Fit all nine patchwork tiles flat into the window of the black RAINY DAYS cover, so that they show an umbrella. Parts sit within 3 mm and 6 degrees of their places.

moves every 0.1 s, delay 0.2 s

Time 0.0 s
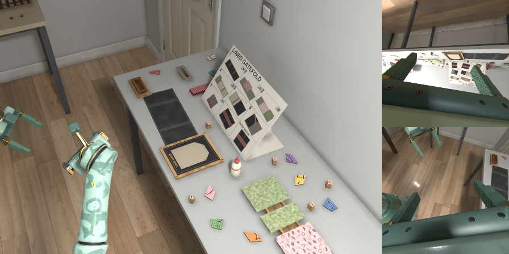C546 R425720437457562566565471570110e437726341 L367761486574567496508496600110e258746479

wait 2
B502500499
B504500498
B505500497
R500500500 L500500500 B507500496
B509500496
B511500495
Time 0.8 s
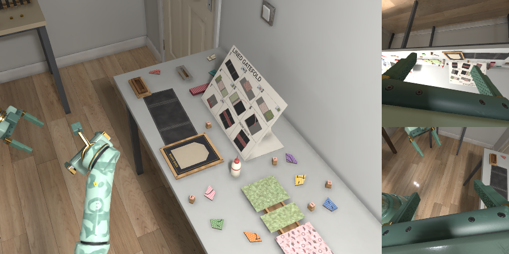C546 R427720437457562566566471570110e438726341 L369761487574567496509496600110e259746480

B513500494
B515501493
B516501492
B517500491
B519500490
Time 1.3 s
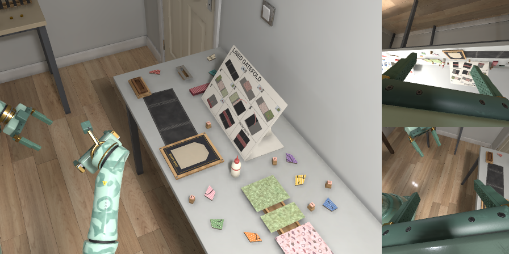C546 R433720439459562567567471568110e442726343 L377761489574567494511496599110e266746485

B520500490
B522500489
B524500488
B525500488
B525500487
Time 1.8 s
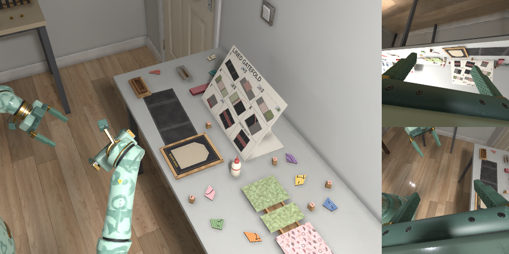C546 R445720440461562569570471566110e450726344 L390761493574567491515496599110e279746493

B526500487
B528501486
B529501486
B530500485
B530500485
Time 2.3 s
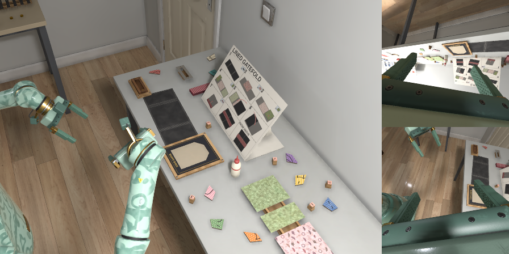C546 R460720442465562570573471562110e460726345 L408761497573567488520496598110e297746502

B531500484
B531500484
B532500484
B532500484
B533500484
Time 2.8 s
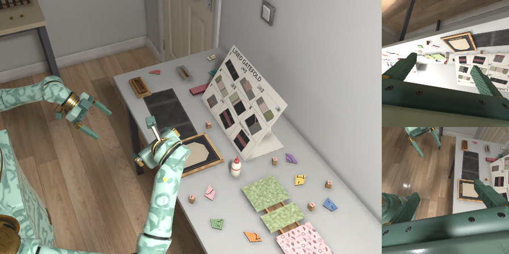C546 R477720443469562572576471558110e471726347 L429761501572567484525496597110e318746513

B532500484
B532500484
B533501484
B533501484
B532500484
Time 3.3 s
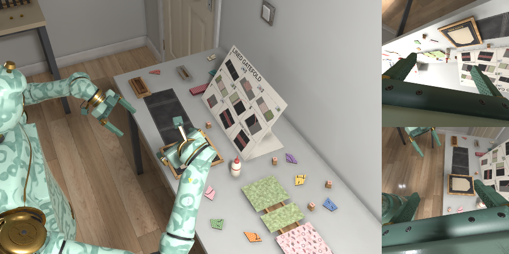C546 R496720443473562574579471553110e484726347 L451761504571567479531496595110e340746522

B531500484
B531500484
B531500485
B530500485
B529500485
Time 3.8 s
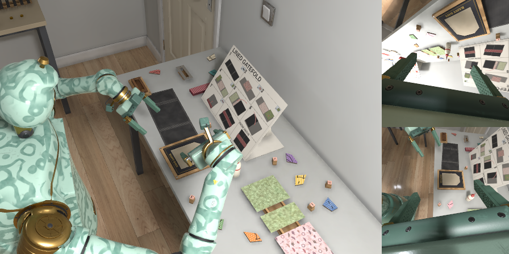C546 R514720442478562575583471548110e496726347 L472761506570567475537496593110e363746530

B527500486
B526500487
B526501487
B525501488
B524500488
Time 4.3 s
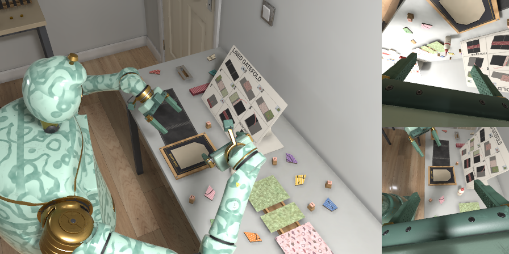C546 R529720440482562577585471544110e507726346 L492761506569567472542496591110e384746536

B522500489
B521500490
B519500491
B517500491
B516500492
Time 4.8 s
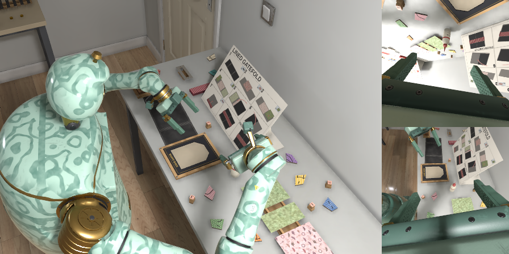C546 R542720438485562577587471540110e516726345 L507761505567567469545496589110e402746540

B515500493
B513500494
B511501494
B509501495
R499499500 B507500496
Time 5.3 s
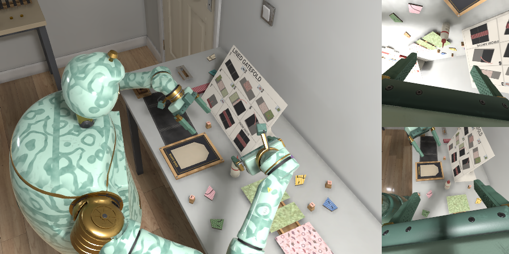C546 R550720436487562578588471538110e522726344 L517761505566567467548496588110e413746542

B506500497
hold
B502500499
hold
hold
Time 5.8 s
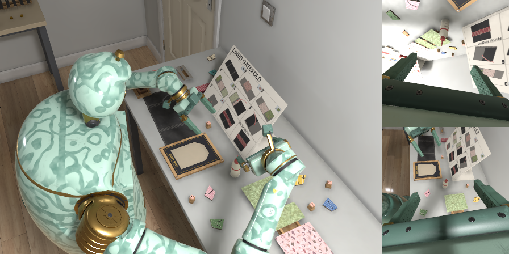C546 R554720436488562578588471537110e525726344 L521761504566567466549496587110e418746543

R500500499
R498503494496501499500
R496507487492503499500
R495510481488504497500
R496512479485505495500
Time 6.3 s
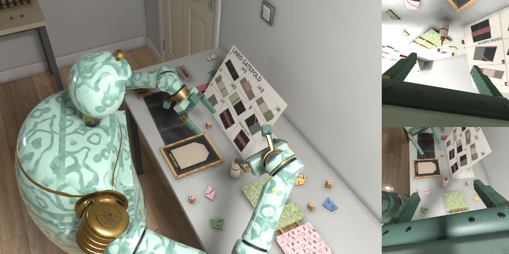C546 R553721434489565575588471537110e525726343 L521761504566567466549496587110e419746543

R496512479484505495500
R496512480483505495500
R497511479483506494500
R497511479484506493500
R496511478484506493500
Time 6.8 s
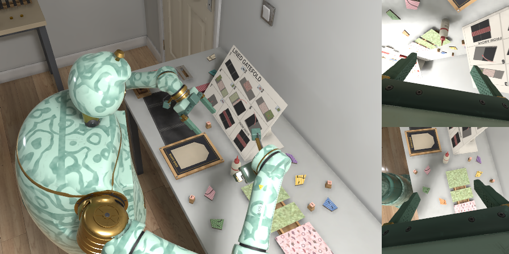C546 R551727423502583555590474536110e525719336 L521761504566567466549496587110e419746543

R495512475484506493500
R494514471484507494500
R492516466486509495500
R489520460490509498500e487502474
R486522456495509502500e480510467
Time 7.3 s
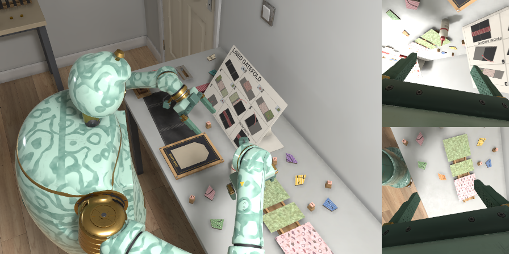C546 R549734410518594528591473532110e524710330 L521761504566567466549496587110e419746543

R484524454496510505500e476510464
R484524454495510505500e475506467
R486521458493509502500
R489518463491508499500
R493512474492506499500
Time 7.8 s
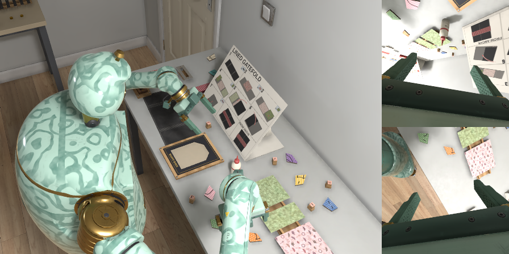C546 R541747387518597515596479517110e513713313 L521761504566567466549496587110e419746543

R496507485495504499500
R498503494497502499500
hold
R500499500
hold
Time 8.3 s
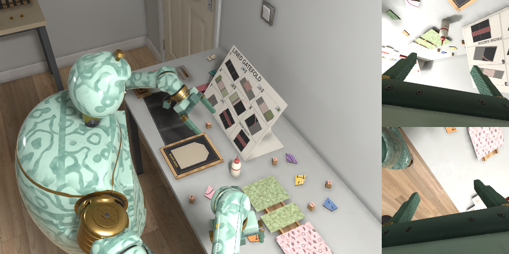C546 R539751377521598504597478511110e507712306 L521761504566567466549496587110e419746543

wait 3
L501501497498500501500
L503503493496499502500
L505505487494498503500
L507507481491497504500
L509509474488497505500e517512493
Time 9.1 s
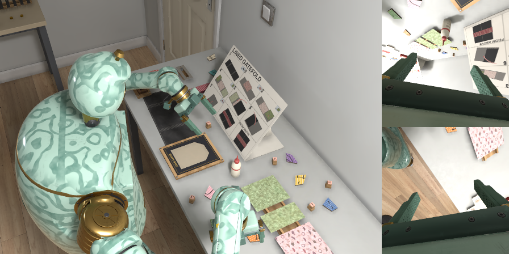C546 R539751377521598504597479512110e508712307 L522762503565567465548499588110e420747543

L511510467487498507500e522512493
L513510460486498509500e528513491
L514509453485498510500e533514488
L513508446485500511500e537513486
L511507439486501512500e541510485
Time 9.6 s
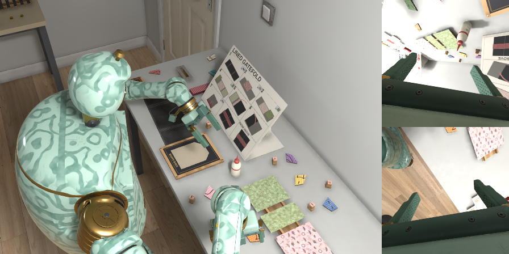C546 R539751377521598504597479512110e508712307 L527767488559566454543523587110e431753539

L508506434488502514500e546506484
L505505432491503514500e550501483
L501505433495504514500e552496482
L496506435499504514500e552490481
L492508441503504513500e552485480
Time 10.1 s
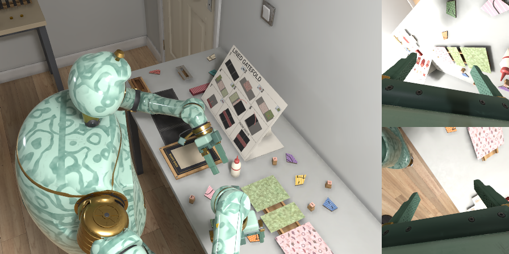C546 R539751377521598504597479512110e508712307 L533771455543565438535551578110e453758530

L489512448506503512500e551479481
L489516458510502510500e548475481
L490518469513500508500e544471481
L492519480515499505500e539469481
L495520491515498503500e534468483
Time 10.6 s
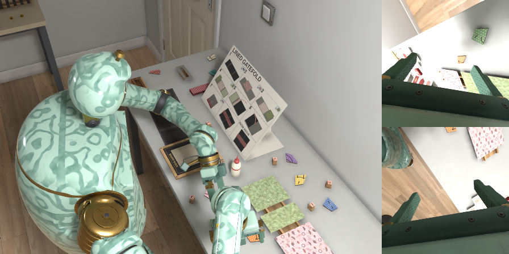C546 R539751377521598504597479512110e508712307 L529777425524577441527553581110e480749519

L499519500516497501500e530468484
L503517507515496499500e525470485
L506514510514495498500e520472486
L508511512512495497500e516475488
L508508513510496497500e512479490
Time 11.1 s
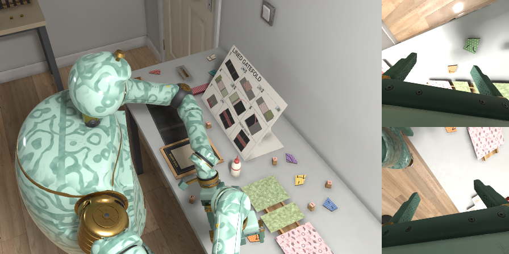C546 R539751377521598504597479512110e508712307 L528787421523591466521529593110e497733510

L507506511508497497500e508485493
L505503507505498498500e505490495
L502501503e503495498
hold
hold
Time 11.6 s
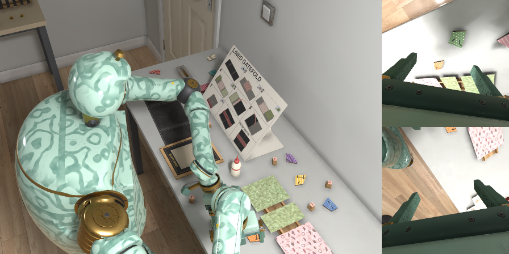C546 R539751377521598504597479512110e508712307 L532792426529594483515513598110e503724505

hold
hold
L498507501502500503460
L498516502504500507460
L497525502506501511460
L496530502508501514477
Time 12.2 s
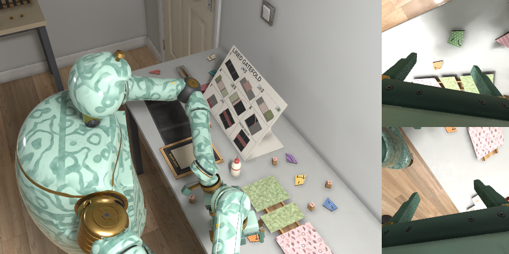C546 R539751377521598504597479512110e508712307 L532793427528595485515511598109e503723504

L495529502508500514500
L496524502507500512500
L497516502505500509500
L498510501503500506500
L499504501
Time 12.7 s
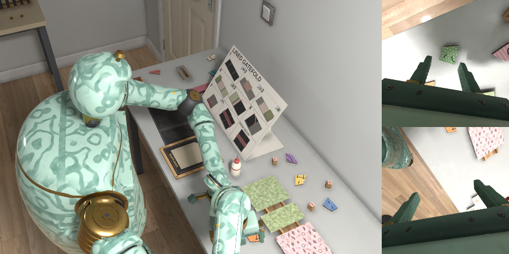C546 R539751377521598504597479512110e508712307 L530807428505600497514502599054e504728494

hold
hold
hold
L500506502
L499512504500499500500
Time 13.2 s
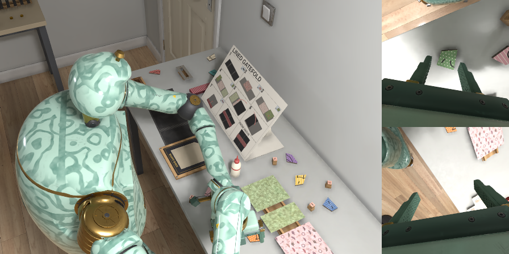C546 R539751377521598504597479512110e508712307 L529810428500600500514500599054e504729491

L499512504
L499508502
L500504500
L500503499
hold
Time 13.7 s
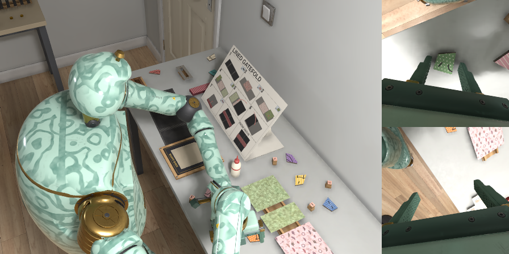C546 R539751377521598504597479512110e508712307 L529814429500600500513500599054e503732491

hold
L499500500500500500480
hold
hold
hold
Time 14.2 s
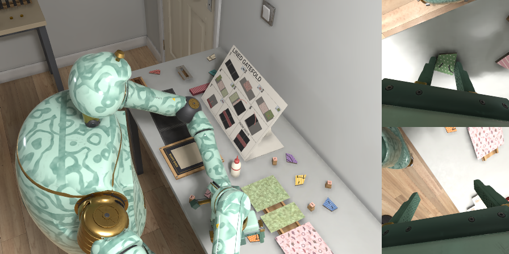C546 R539751377521598504597479512110e508712307 L529815429500600500513500599038e503733491

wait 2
L500488501500503500500
L500474501500507500500
L500460501500514500500
L500452502500520500500
L500448506500524500500
L499447509500525501500
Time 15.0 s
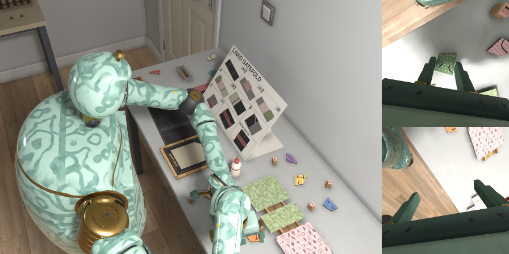C546 R539751377521598504597479512110e508712307 L529803429500600500528500596038e505726493

L498448515500525501500
L498451520500525501500
L497458530501526501500
L495468539501525501500
L493481547500525501500
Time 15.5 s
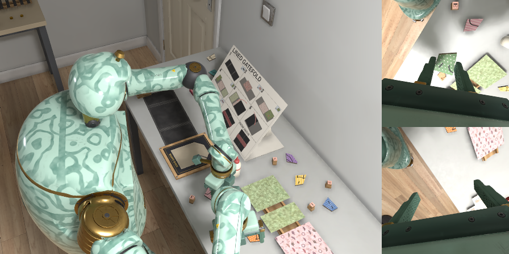C546 R539751377521598504597479512110e508712307 L529776437501600500568500574038e507705503

L491492552500525501500
L488498552500525501500
L484500551500525500500
L479500550500525500500
L475500549500525501500
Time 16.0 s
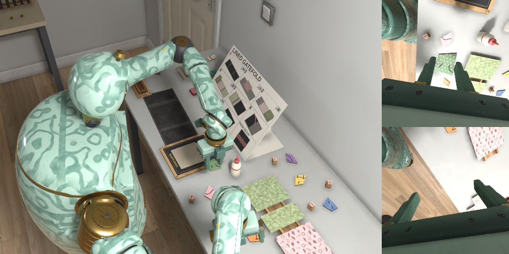C546 R539751377521598504597479512110e508712307 L524769462500600500594500535038e497694524

L472500547500525501500
L470500545500525501500
L468502543500525501500
L467505542500525500500
L467513540500526500500
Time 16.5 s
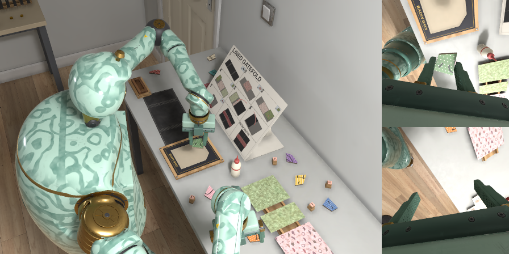C546 R539751377521598504597479512110e508712306 L511769488500600499599500490038e477691544

L470522537501526500500e452521520
L475533531501525501500e462528514
L479541526500525501500e472525508
L484547518500525500500e487520503
L489549512500525499500e498518500
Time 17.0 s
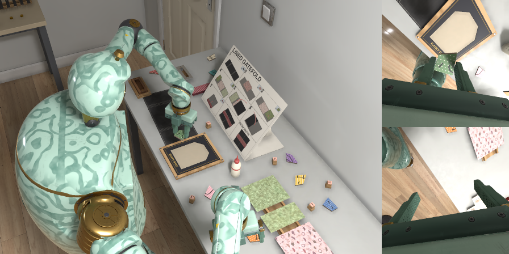C546 R539751377521598504597479512110e508712306 L496781507499600499584500446038e452698556

L493547507500523499500e505519498
L496542504500520499500e509519496
L498530502500513499500e510513496
L499518501500506500500
L499508500500502500500
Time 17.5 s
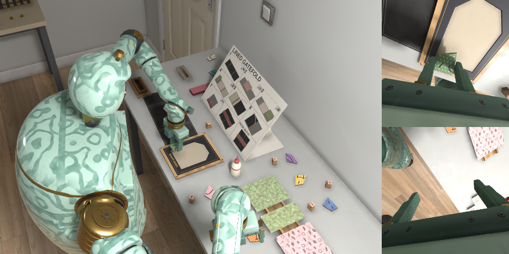C546 R539751377521598504597479512110e508712307 L492805512499600499555500417038e452709556

hold
hold
hold
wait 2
L503506502501500499500
L506512503501501498500
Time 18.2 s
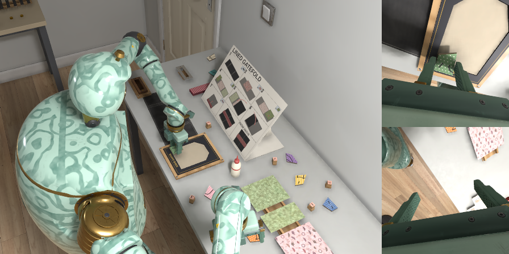C546 R539751377521598504597479512110e508712307 L492809512499600500553500415038e454711556

L504511502
L501506501
L498502501
L496501501
hold
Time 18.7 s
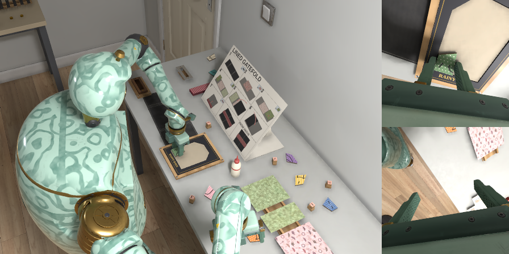C546 R539751377521598504597479512110e508712307 L494813513501600500552500415038e456713555

hold
hold
L500500500500500500510
L500500500500500500506
hold
hold
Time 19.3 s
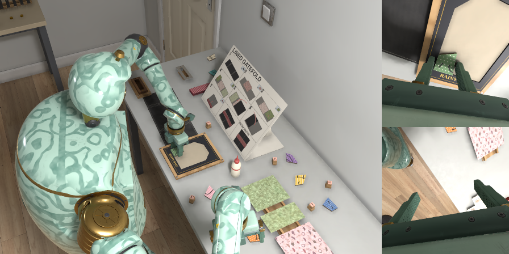C546 R539751377521598504597479512110e508712307 L493813513501600500552500415047e455713555

L500493500
L501483501501499499500
L505472508503498496505
L513464519505497492500
L519462528506496490500
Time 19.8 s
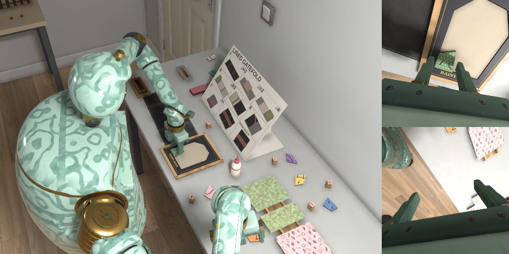C546 R539751377521598504597479512110e508712307 L494808514502600501553500415044e454711556

L523464534507495489500
L526468537507495489500
L527471539507495490500
L526472540506495493500
L525473540504495496500
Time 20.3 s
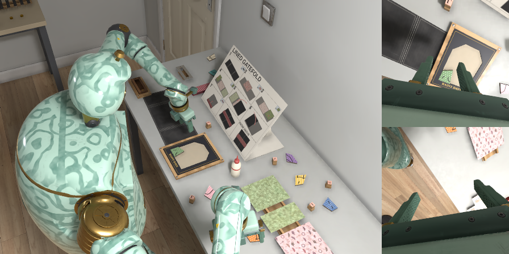C546 R539751377521598504597479512110e508712307 L505790530520597513559498420049e440705559

L524474540502495498500
L524474540501495499500
L525473540501496499500
L525474539501496499500
L524474538501495499500
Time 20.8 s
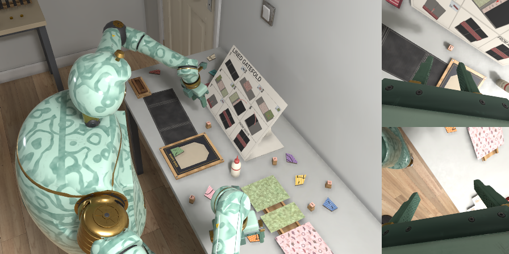C546 R539751377521598504597479512110e508712307 L518775551524595519566498425049e438702559

L522476535502495498500e513490499
L517481528503497497500
L511486519502498497500
L505493510
L502497504501499499500
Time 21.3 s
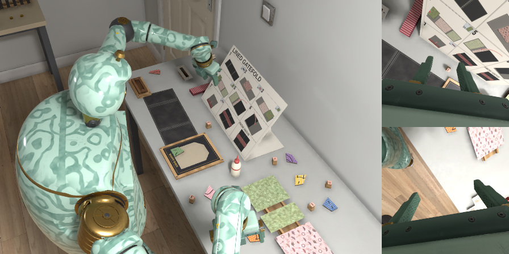C546 R539751377521598504597479512110e508712307 L529764568526594523571498430049e444698558

hold
hold
hold
B501501503
B505504511
B510508523
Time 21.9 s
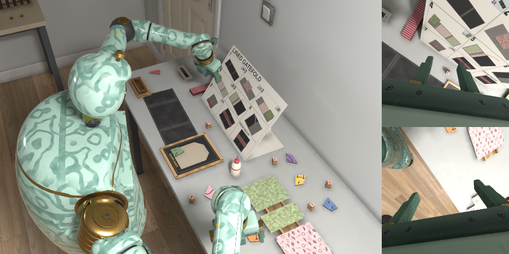C546 R539751377521598504597479512110e508712307 L530763570526593524572497431049e445698558

B514513536
L501501502 B518517547
B522520555
B524523562
B525524566
